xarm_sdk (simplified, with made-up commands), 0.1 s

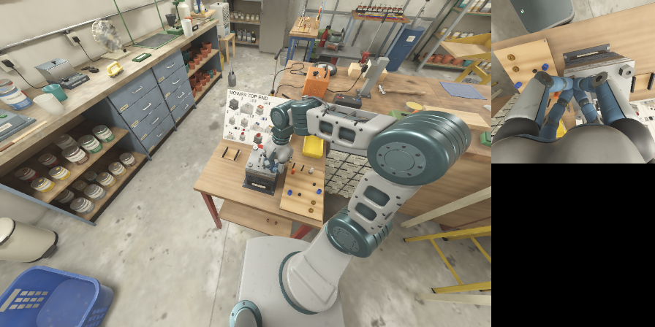R 431 123 191, 0 0 -100, 91 41 0, 4, tips 0 -12 155, 10 0 155, 0 11 155, -11 0 154. Base. Camera 13 175 748, 60 10 -80, 16 -99 0
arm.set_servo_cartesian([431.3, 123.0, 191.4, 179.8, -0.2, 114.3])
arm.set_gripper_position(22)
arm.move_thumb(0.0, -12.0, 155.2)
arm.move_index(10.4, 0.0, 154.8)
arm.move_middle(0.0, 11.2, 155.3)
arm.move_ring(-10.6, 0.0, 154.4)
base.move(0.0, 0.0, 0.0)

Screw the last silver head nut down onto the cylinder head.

arm.set_servo_cartesian([431.2, 123.1, 190.8, 179.9, 0.1, 142.6])
arm.set_gripper_position(62)
arm.move_thumb(0.0, -15.5, 157.4)
arm.move_index(15.9, 0.0, 157.6)
arm.move_middle(0.0, 15.8, 157.0)
arm.move_ring(-16.1, 0.0, 157.2)
base.move(0.1, 0.0, 0.0)
